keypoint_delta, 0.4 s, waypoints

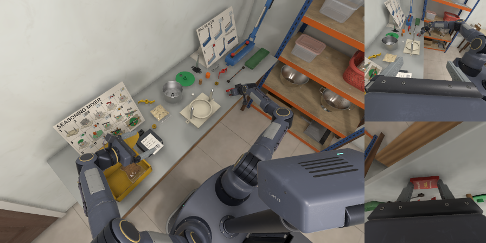R 407 1135 898, -20 82 53, -94 0 -35, 60. L -135 755 329, 69 42 59, 69 -14 -71, 110. Base. Camera 1151, 3 87 49, 100 -4 0

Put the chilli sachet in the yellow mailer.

R499500500493501497508501503 L500500500 B500500500
